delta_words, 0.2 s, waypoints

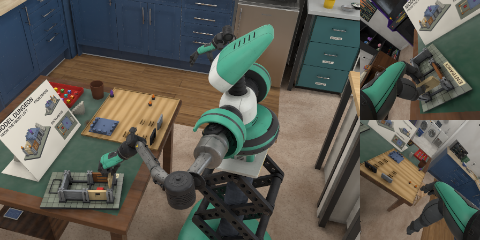R 155 940 1631, -1 100 0, -97 -1 23, 96, tips 15 -12 123, 21 106 124, 4 106 125, -13 107 122, -28 104 102. L -249 1121 1032, -6 100 -2, 100 6 3, 5, tips 16 -38 123, 24 -58 125, 6 -59 125, -10 -43 56, -22 -42 51. Base. Camera 1255, 2 62 78, 100 -4 0

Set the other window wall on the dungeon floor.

R right 0t500500500i500500500 L down 6 tipleft 1 close 5t503485494i498508497m500505497r500500500l501500501 B500500500
